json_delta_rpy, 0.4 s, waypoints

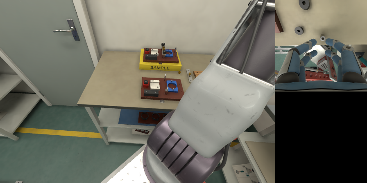R 320 -411 67, 1 0 -100, -68 -74 -1, 23, tips 18 -19 146, 18 20 146, -18 19 147, -18 -19 146. Base. Camera 287 140 543, 53 -42 -74, -63 -78 0

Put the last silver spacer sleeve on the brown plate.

{"arm": {"position": {"x": -6.6, "y": -5.0, "z": -8.0}, "rotation": {"roll": -0.2, "pitch": 0.3, "yaw": -0.5}, "thumb": {"thumb_x": 0.0, "thumb_y": 0.5, "thumb_z": 0.0}, "index": {"index_x": 0.0, "index_y": 0.5, "index_z": 0.0}, "middle": {"middle_x": 0.0, "middle_y": -0.5, "middle_z": -0.7}, "ring": {"ring_x": 0.0, "ring_y": -0.3, "ring_z": 0.1}}, "base": {"forward": 0.4, "left": 0.5, "turn_left": 0.0}}
